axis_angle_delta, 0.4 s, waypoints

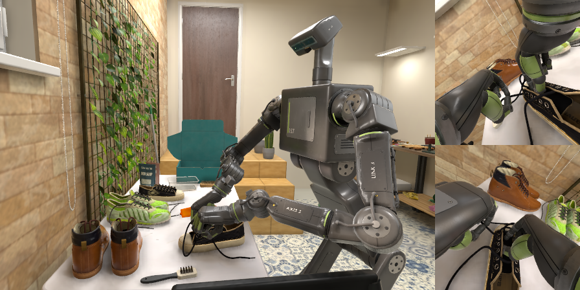R 438 -23 58, 7 26 -96, 97 -25 0, 5, tips 14 32 124, 15 61 125, 6 44 75, -10 40 67, -21 39 60. L 463 37 75, 40 -26 -88, -83 32 -46, 0, tips 16 -37 107, 20 -51 109, 7 -45 66, -10 -42 59, -21 -40 53. Base. Camera 643 811 467, -29 -95 -13, -96 29 2

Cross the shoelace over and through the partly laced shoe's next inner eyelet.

right position: 0.0 0.0 0.0; gripper: 0.5; thumb: 0.0 -0.1 0.0; index: -0.1 0.2 0.0; middle: 0.0 0.0 0.0; ring: 0.0 0.0 0.0; little: 0.0 0.0 0.0
left position: 0.3 -0.7 -1.5; rotation: -0.80 0.46 -0.37 14.5; thumb: 0.1 -0.4 -0.2; index: 0.1 0.4 -0.3; middle: 0.0 0.0 0.0; ring: 0.0 0.0 0.0; little: 0.0 0.0 0.0
base: 0.0 0.0 0.0
